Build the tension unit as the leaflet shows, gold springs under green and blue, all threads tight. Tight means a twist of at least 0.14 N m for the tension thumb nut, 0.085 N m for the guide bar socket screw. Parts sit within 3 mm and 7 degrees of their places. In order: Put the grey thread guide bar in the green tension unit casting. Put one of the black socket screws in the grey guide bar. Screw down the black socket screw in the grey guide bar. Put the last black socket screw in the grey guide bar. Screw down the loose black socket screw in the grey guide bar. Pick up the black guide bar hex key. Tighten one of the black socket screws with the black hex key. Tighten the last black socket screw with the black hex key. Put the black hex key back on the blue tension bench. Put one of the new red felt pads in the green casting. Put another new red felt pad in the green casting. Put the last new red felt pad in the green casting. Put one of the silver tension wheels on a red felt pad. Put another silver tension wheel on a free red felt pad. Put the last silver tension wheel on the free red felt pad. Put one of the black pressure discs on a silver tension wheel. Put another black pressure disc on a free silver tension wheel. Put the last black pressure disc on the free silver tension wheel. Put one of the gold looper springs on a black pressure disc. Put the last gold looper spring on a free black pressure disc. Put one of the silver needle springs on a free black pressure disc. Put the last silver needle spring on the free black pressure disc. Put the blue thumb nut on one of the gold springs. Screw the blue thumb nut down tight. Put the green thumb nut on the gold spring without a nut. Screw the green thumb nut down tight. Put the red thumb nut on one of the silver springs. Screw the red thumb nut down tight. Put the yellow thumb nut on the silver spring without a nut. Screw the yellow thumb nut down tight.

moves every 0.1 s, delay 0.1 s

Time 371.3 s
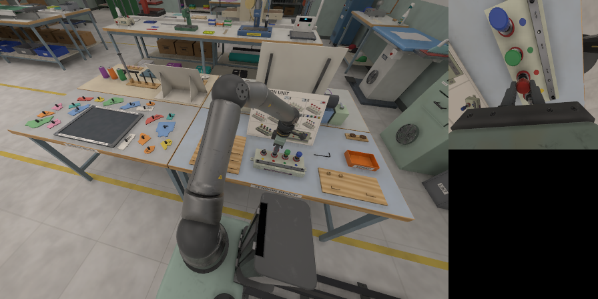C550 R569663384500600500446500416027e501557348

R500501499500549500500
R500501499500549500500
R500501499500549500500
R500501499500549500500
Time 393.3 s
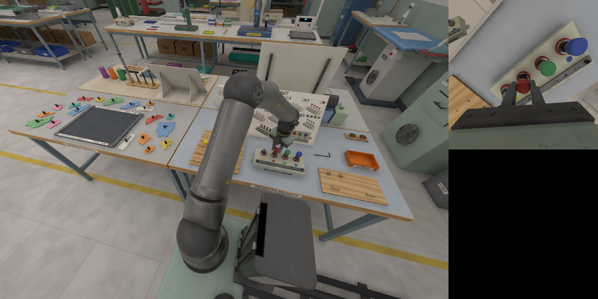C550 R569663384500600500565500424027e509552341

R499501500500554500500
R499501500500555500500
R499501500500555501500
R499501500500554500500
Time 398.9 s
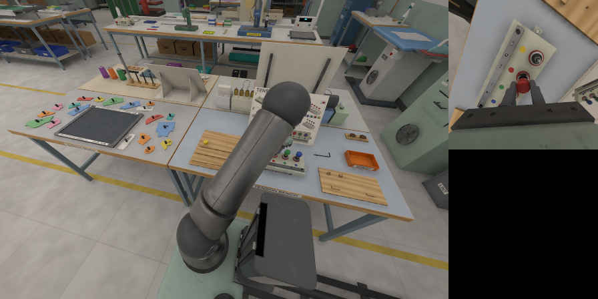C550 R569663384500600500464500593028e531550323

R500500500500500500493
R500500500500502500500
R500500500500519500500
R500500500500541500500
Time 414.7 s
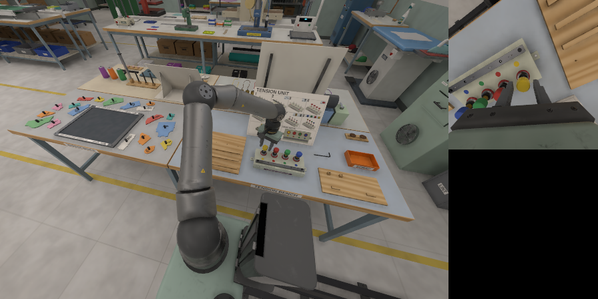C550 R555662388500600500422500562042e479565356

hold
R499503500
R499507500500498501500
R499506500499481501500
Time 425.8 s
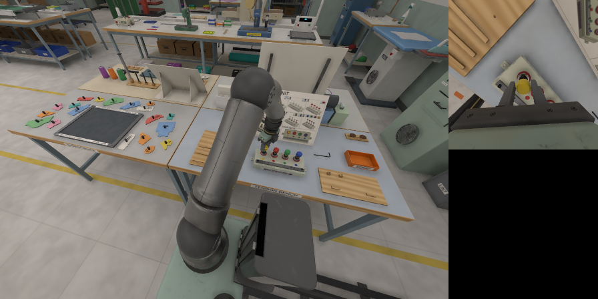C550 R555663388500600499571501571033e515546332

R500500500501446500500
R500500500500446500500
R500500500500446500500
R500500500500456500500
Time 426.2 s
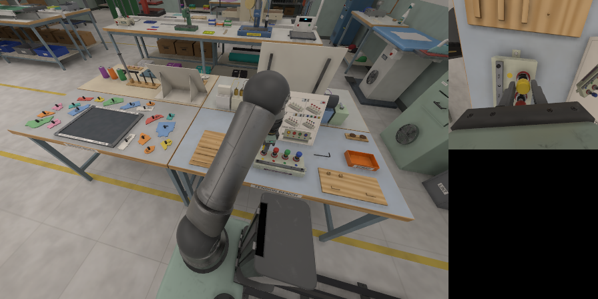C550 R555663388500600500496500600033e522546327

R500500499500477500500
R500500500
hold
R500500500500501500493
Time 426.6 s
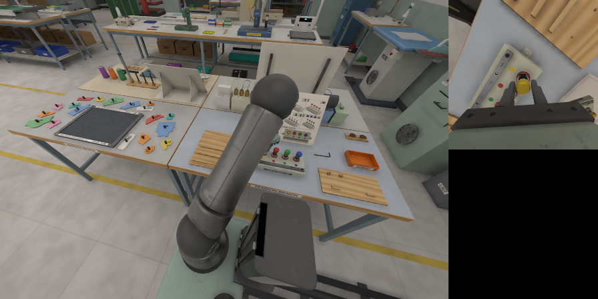C550 R555663388500600500456500590033e525547325

hold
R500500500500500500493
hold
R500500500500511500493
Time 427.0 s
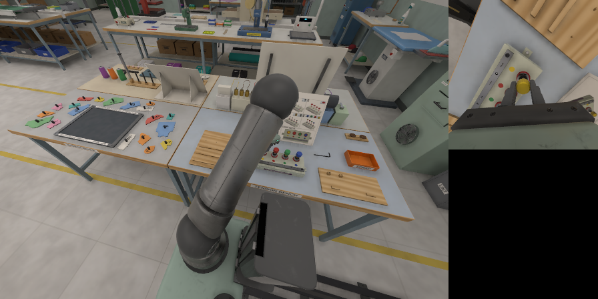C550 R555663388500600500456500590027e525547325

R500500500500532500500
R500500500500549500500
R500500500500554500500
R500500500500554500500
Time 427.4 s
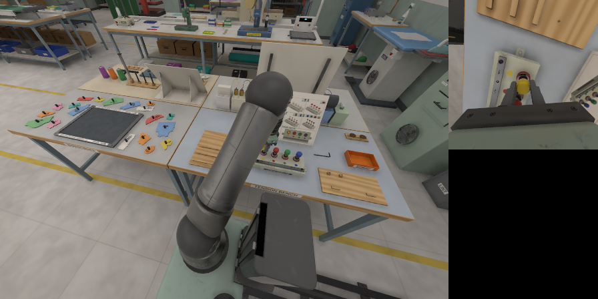C550 R555663388500600500498500600027e521546327

R500500500500554500500
R500500500500555500500
R500500500500555500500
R499500500500555500500
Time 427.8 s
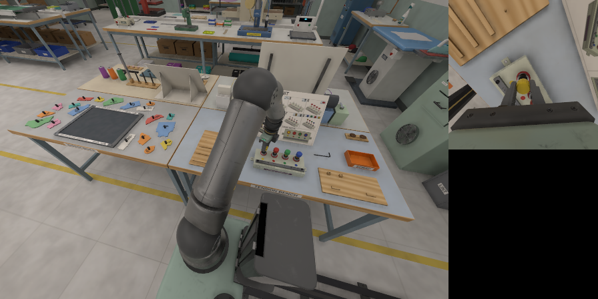C550 R555663388500600500565500576027e514546332

R499500500500554500500
R499500500500554500500
R499500500500555500500
R499500500500555500500
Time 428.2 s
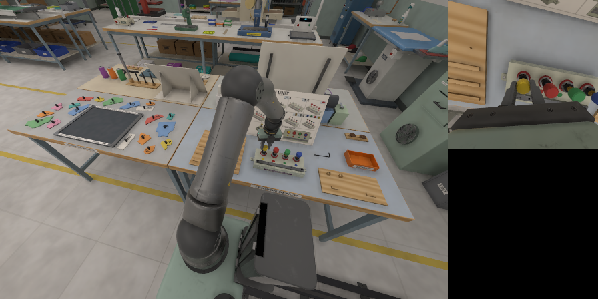C550 R555663388500600500600500493027e507547336

R499500500499554500500
R499500500499554500500
R499500500500554500500
R499501500500554500500
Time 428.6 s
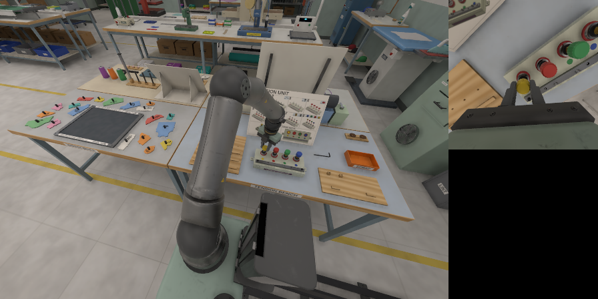C550 R555663388500600500569500428027e500549341

R499501500500554500500
R499501500500555500500
R499501500500555500500
R499501500500554500500
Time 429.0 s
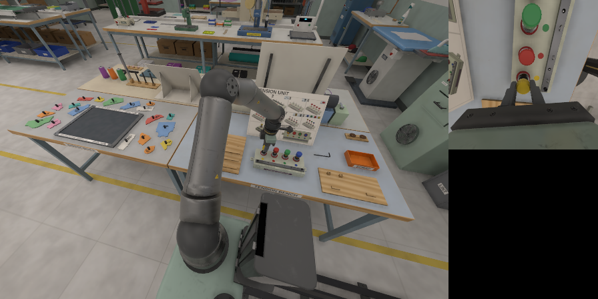C550 R555663388500600500483500401027e494553346

R499501500500554500500
R499501500500555501500
R499501500500555501500
R499501501499554500500
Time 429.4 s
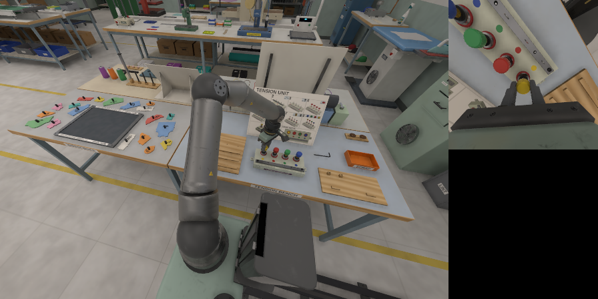C550 R555663388500600500416500446027e487558351

R499501501499554500500
R499501501500555500500
R499501501500555500500
R499501501500544500500
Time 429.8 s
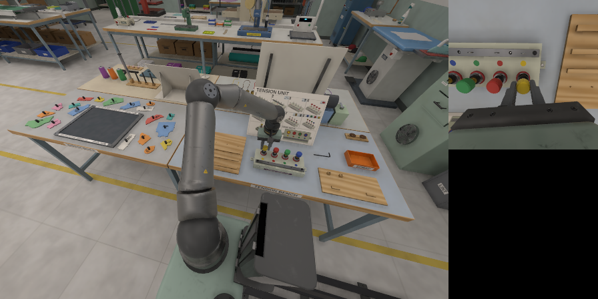C550 R555663388500600500401500516027e481564355

R499501501500522500500
hold
hold
R500500500500500500500
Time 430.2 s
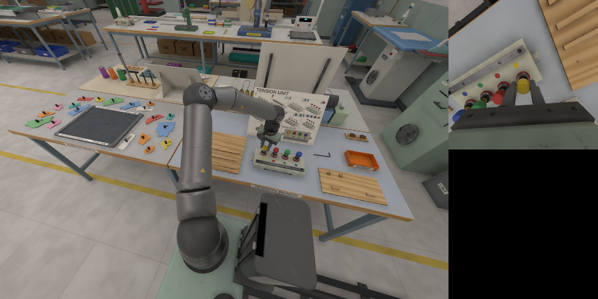C550 R555663388500600500422500562027e479567357

hold
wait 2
R500500500500500500500
hold
hold
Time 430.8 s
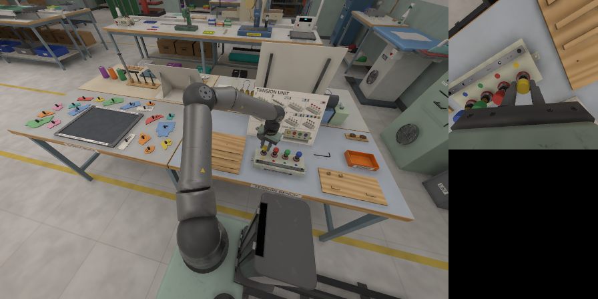C550 R555663388500600500423500563027e479567357

hold
hold
R500500500500500500514
R500500500500500500506
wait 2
R500500500500486500500
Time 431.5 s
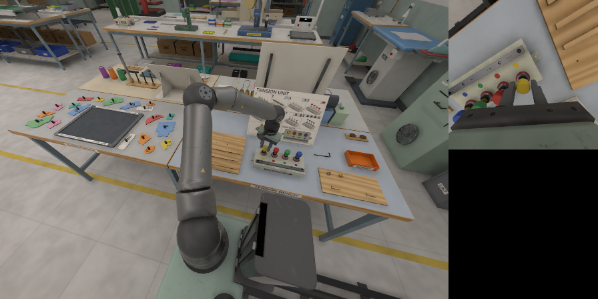C550 R555663388500600500423500563033e479567357

R500500500500464500500
R500501500500450500500
R500500500500446500500
R500500500500445501500
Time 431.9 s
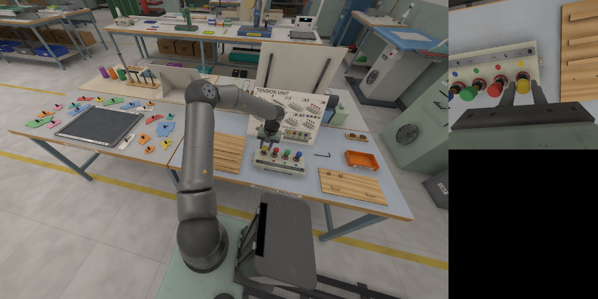C550 R555663388500600500405500532033e482563355

R499500500500445501500
R500500500500445500500
R500499500500446500500
R500499500500446500500
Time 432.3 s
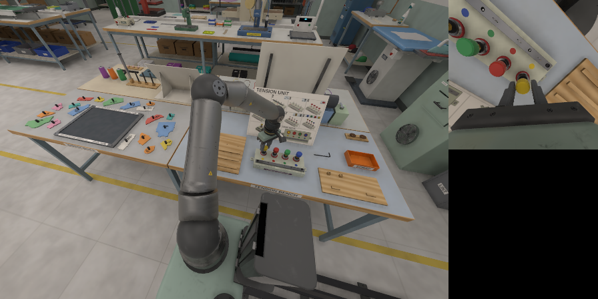C550 R555664388500600500413499451033e488557350

R500500500501445500500
R500500500500446501500
R500500500500446500500
R500500500500445500500
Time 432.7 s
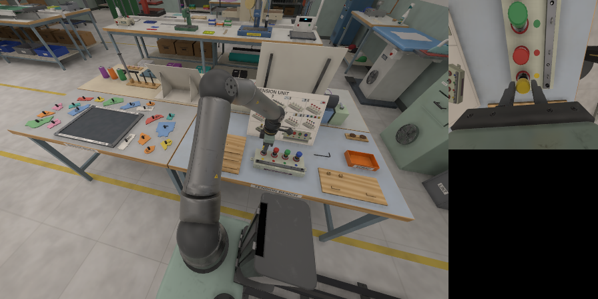C550 R555664388500600500477500403033e495552346

R500499500500446500500
R500500500500446500500
R500500500500445500500
R500500500500446501500
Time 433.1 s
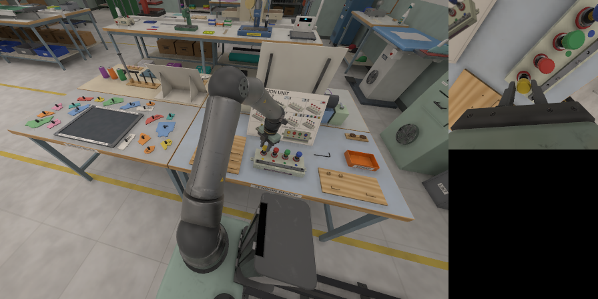C550 R555663388500600500565500424033e501549341

R500499500500446501500
R500499500500446500500
R500500500500445500500
R500500500501445500500
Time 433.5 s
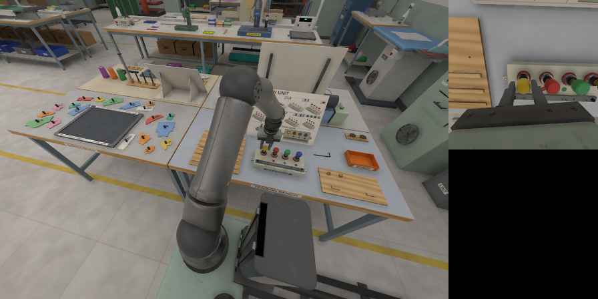C550 R555663388500600500600500497033e508547336

R500500500501446500500
R500500500500446500500
R500500500500446500500
R500500500500446500500
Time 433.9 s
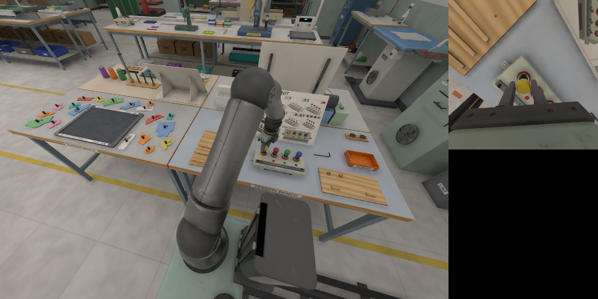C550 R555663388500600500569500572033e515546332

R500500500500446500500
R500500500500446500500
R500500500500445500500
R500500500500458500500
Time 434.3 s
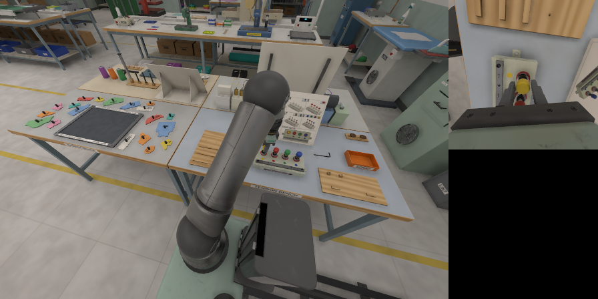C550 R555663388500600500494500600033e521546327

R500500500500480501500
hold
hold
R500500500501501500493
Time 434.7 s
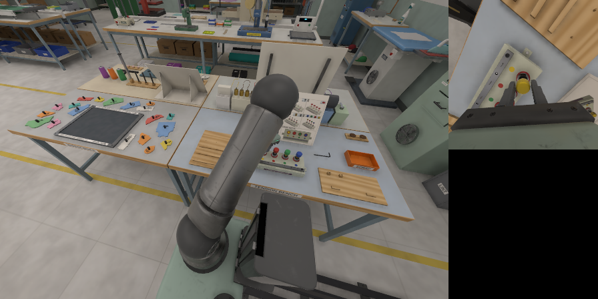C550 R555663388499600499456500590033e525547325

hold
R500500500500500500493
hold
R500500500500512500493
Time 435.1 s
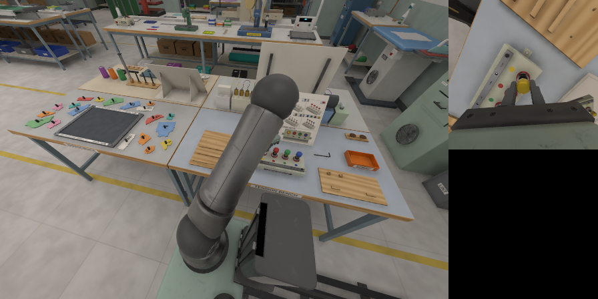C550 R555663388499600500457500590027e525547325

R500500500500535500500
R500500500500550500500
R500500500499554500500
R500500500499554500500
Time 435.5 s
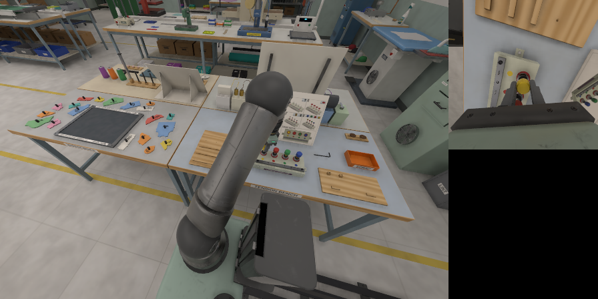C550 R555663388499600500500500600027e521546327

R500500500499555500500
R500500500499555500500
R500500500499554500500
R500500500499554500500
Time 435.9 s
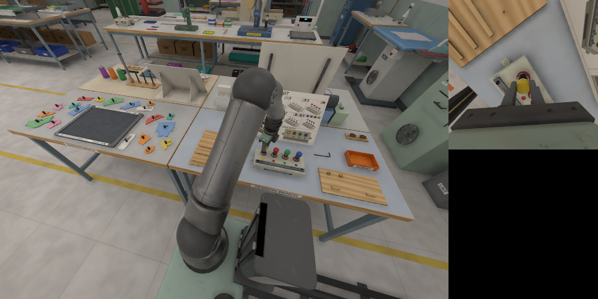C550 R555663388500600500574500567027e514546332

R499500500499554500500
R499500500499554500500
R499500500500555501500
R499500500500555501500
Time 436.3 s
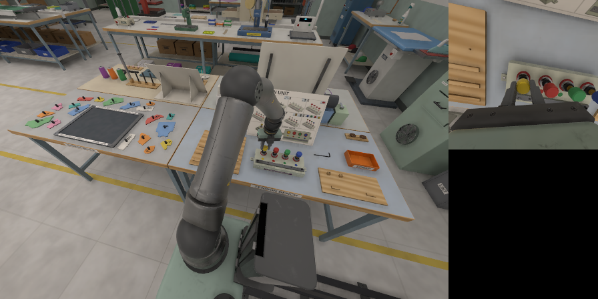C550 R555663388500600500600500491027e507547337

R499500500500554501500
R499500500500554501500
R499500500500555501500
R499500500500554500500
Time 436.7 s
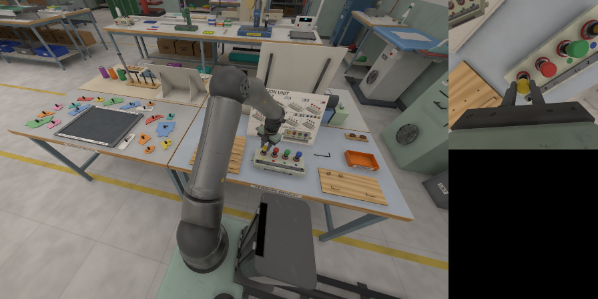C550 R555663388500600500560500420027e500549341

R499500500500554500500
R499501500500555501500
R499501500500555501500
R499501500500554500500
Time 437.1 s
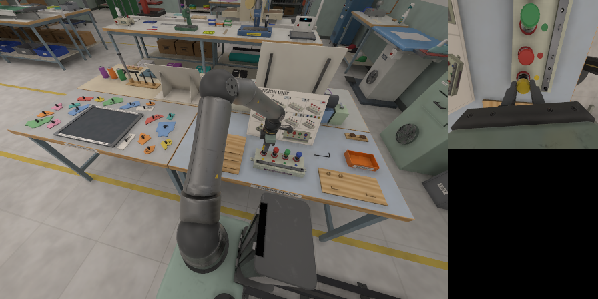C550 R555663388500600500481500402027e493553346

R499501500500554500500
R499501500500555500500
R499501501500555500500
R499501501500554500500
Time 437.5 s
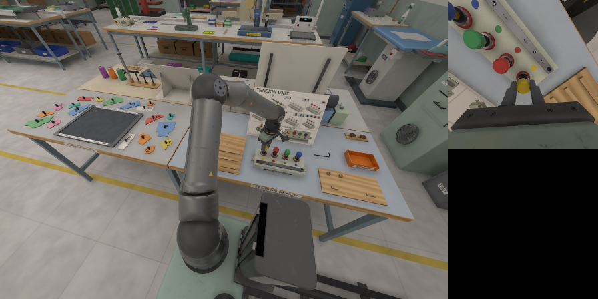C550 R555663388500600500415500448027e487558351

R499501501500554500500
R499501501500555500500
R499501501500555500500
R499501501500542501500
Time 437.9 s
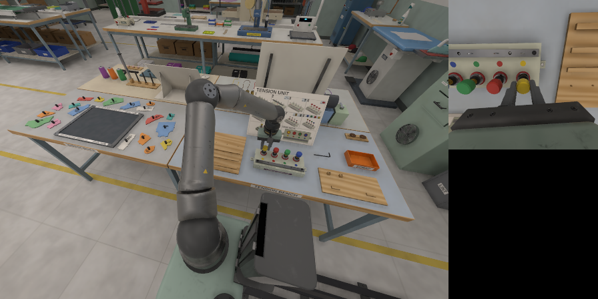C550 R555663388500600500404500528027e481564355

R499501501500520500500
hold
hold
R500500500500500500500
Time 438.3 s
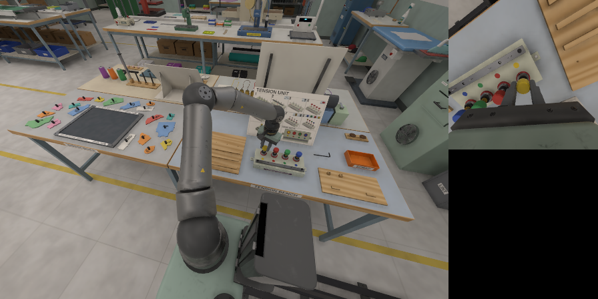C550 R555663388500600500422500563027e478567357

hold
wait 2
R500500500500500500500
hold
hold
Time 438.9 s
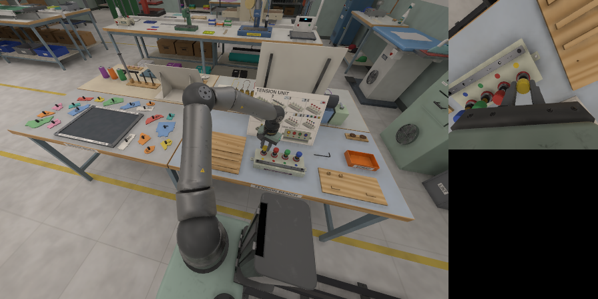C550 R555663388500600500423500564027e478567357

hold
R500500500500499500514
R500500500500499500506
hold
hold
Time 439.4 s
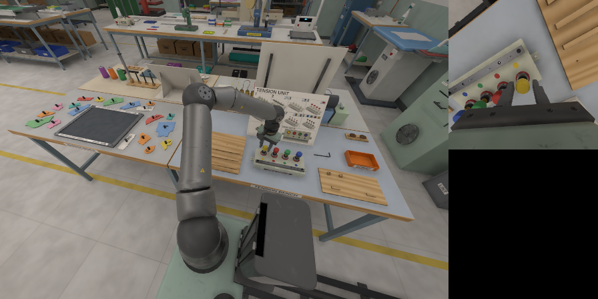C550 R555663388500600500423500563033e478567357

hold
R500500500500484501500
R500501500500462501500
R500501500500449500500
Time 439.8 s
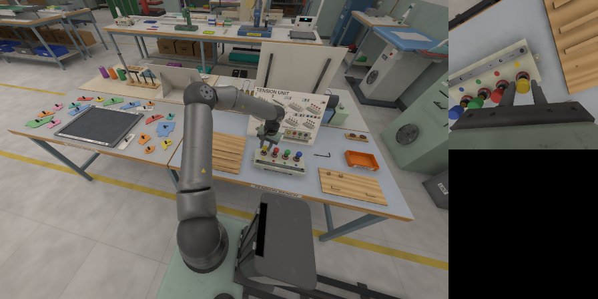C550 R555663388500600500412500548033e479566356

R499500500500446500500
R500499500500445500500
R501499500500445500500
R500500500500445500500
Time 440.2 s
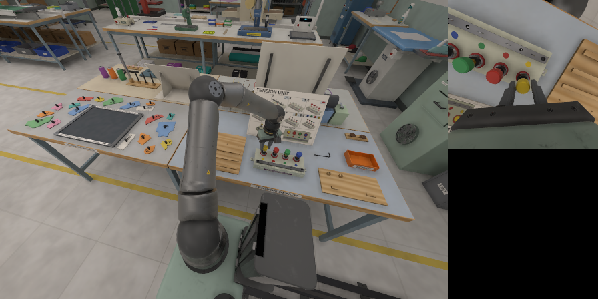C550 R555663388500600500405500468033e485560352

R499500500500446500500
R500500500500446500500
R500500500500446501500
R500500500500446501500
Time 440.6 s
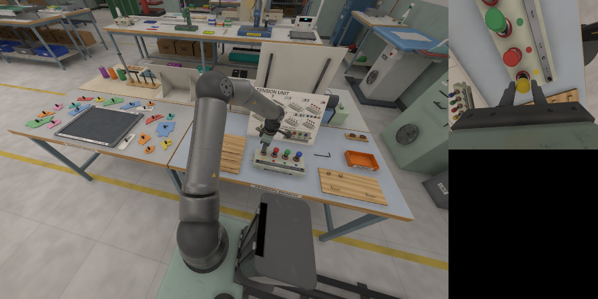C550 R555664388500600500450500413033e491554348

R500499500501445500500
R500499500500445500500
R500500500500446500500
R500500500500446500500
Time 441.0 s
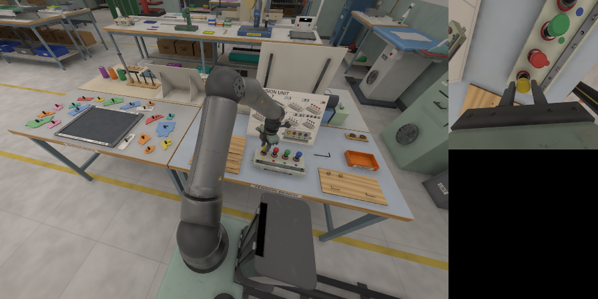C550 R555663388500600500541500409033e498550343

R500500500500446500500
R500500500500445500500
R500500500500445500500
R500499500500446500500
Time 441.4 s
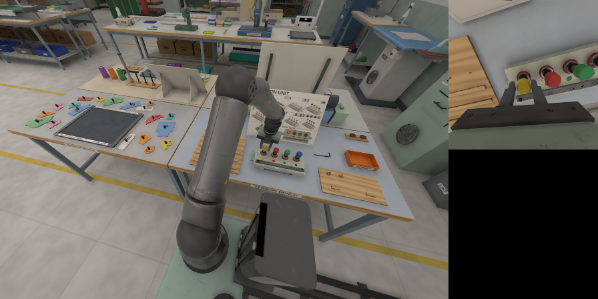C550 R555663388500600500595500469033e505548338

R500500500500446500500
R500500500500446500500
R500500500500446500500
R500500500500446501500
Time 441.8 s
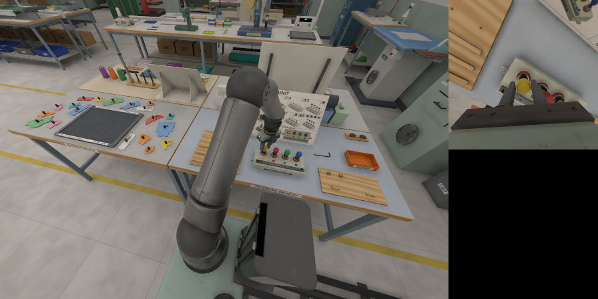C550 R555663388500600500587500549033e512546334

R500500500500445500500
R500500500500445500500
R500500500500446500500
R500500500500446500500
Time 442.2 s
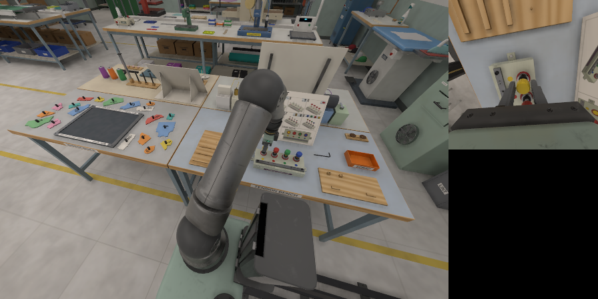C550 R555663388500600499522501598033e518546330

R500500500500446501500
R500500500500460501500
R500500500501482500500
hold
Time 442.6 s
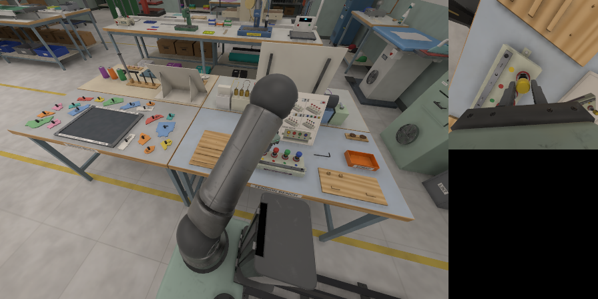C550 R555663388499600499460500591033e524547326

R500499500500500500493
hold
hold
R500500500500501500493
